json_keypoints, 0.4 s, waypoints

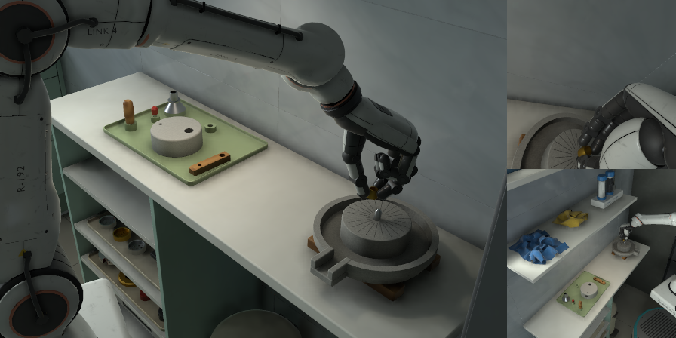R 638 41 148, 0 0 -100, 97 -24 0, 10, tips 21 50 177, 34 82 179, 9 81 178, -14 58 88, -31 56 80. Camera 92 -653 728, 35 77 -53, 91 -42 0
{"arm": {"points": [638.6, 40.4, 267.9, 623.7, 44.2, 148.0, 652.7, 37.1, 147.9], "thumb": [20.7, 50.1, 176.5], "index": [34.1, 81.9, 178.5], "middle": [8.8, 80.7, 177.8], "ring": [-14.0, 57.9, 88.2], "little": [-30.6, 56.0, 79.9]}}

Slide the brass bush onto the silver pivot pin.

{"arm": {"points": [641.0, 25.9, 256.6, 631.3, 27.5, 136.6, 650.7, 22.7, 136.6], "thumb": [21.1, 53.8, 175.5], "index": [33.8, 78.9, 177.8], "middle": [8.8, 79.5, 177.5], "ring": [-14.1, 58.1, 88.0], "little": [-30.3, 56.0, 79.8]}}
